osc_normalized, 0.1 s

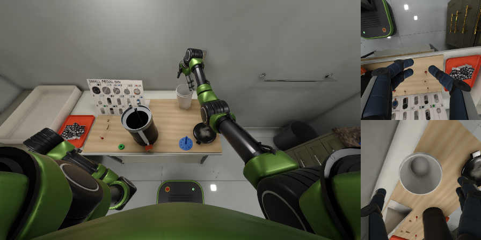R 790 -30 1109, -2 -1 -100, -80 -60 2, 126, tips 0 -81 142, 12 79 143, -12 79 144. L 291 561 1081, 5 5 -100, 21 98 6, 30, tips 0 24 145, 12 -23 146, -12 -23 147. Base. Head 0 58. Camera 104 2 1702, 53 0 -85, 0 -100 0

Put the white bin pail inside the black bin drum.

[0.002, -0.003, -0.006, 0.000, 0.000, 0.000, -1.00, 0.000, 0.000, 0.000, 0.000, 0.000, 0.000, 0.000, 0.000, 0.000, 0.000, 0.000, 0.000, 0.000, 0.000, 0.000, 0.52, 0.000, 0.000, 0.000, 0.000, 0.000, 0.000, 0.000, 0.000, 0.000, 0.000, 0.000, 0.000, 0.000, 0.000]
